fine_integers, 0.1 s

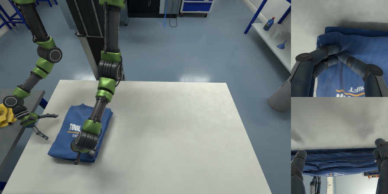R 466 -216 841, -7 62 -78, -100 -10 1, 126, tips 0 -75 146, 12 74 147, -12 74 147. L 598 92 861, 0 3 -100, 0 -100 -3, 0, tips 0 5 140, 12 -9 144, -12 -8 143. Base. Camera 767 426 1677, -58 -6 -81, -11 99 0
46599,-21597,84115,-19343,17613,6812,12610,0,-7463,14558,1152,7428,14666,-1151,7392,14658,59763,9241,86146,-31166,-23,-26,0,0,524,14049,1152,-859,14383,-1151,-803,14336,0,0,0

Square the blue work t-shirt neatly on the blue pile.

46610,-21614,84110,-19341,17613,6817,12610,0,-7491,14546,1152,7418,14673,-1151,7429,14644,59696,9104,87063,-31174,-25,-16,0,0,-28,13898,1152,-169,14180,-1152,-254,14191,7,-2,-1
